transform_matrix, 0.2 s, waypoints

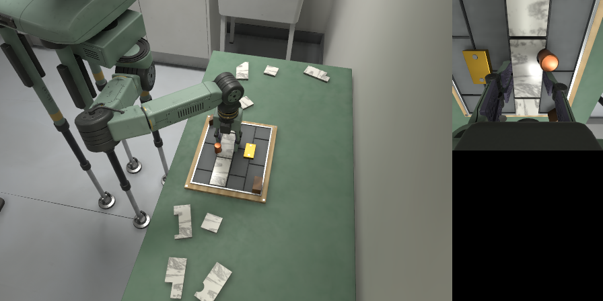R 598 -44 38, 0 0 -100, -97 -24 0, 49. Base. Camera 901 -680 942, -26 54 -80, 90 44 0
matrix: 0.244 -0.970 -0.004 0.598 -0.970 -0.244 -0.001 -0.044 0.000 0.004 -1.000 0.038; gripper: 0.049
base: 0.000 0.000 0.000

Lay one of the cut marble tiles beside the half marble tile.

gripper: 0.064
